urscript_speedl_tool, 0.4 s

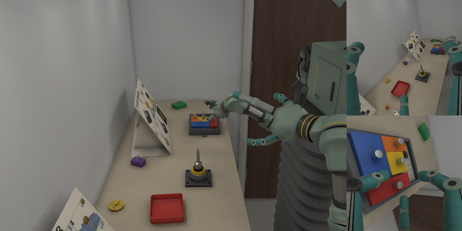R 179 699 1583, -32 57 76, 70 -39 59, 57, tips 0 -38 146, 31 18 146, -31 18 146. L 199 342 774, -51 10 85, 81 -27 52, 142, tips 0 82 147, 71 -41 147, -71 -41 147. Base. Camera 799, -2 40 91, 100 5 0

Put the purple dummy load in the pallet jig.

speedl(in_tool([0.033, -0.167, -0.162, 0.28, 0.15, -0.25]), a=5) # right
rq_move(152) # right
set_thumb([0.000, 0.000, 0.000]) # right
set_index([0.000, 0.000, 0.000]) # right
set_middle([0.000, 0.000, 0.000]) # right
speedl(in_tool([0.000, 0.000, -0.001, 0.00, 0.00, 0.00]), a=5) # left
rq_move(0) # left
set_thumb([0.000, 0.000, 0.000]) # left
set_index([0.000, 0.000, 0.000]) # left
set_middle([0.000, 0.000, 0.000]) # left
set_base([0.000, 0.000, 0.000])
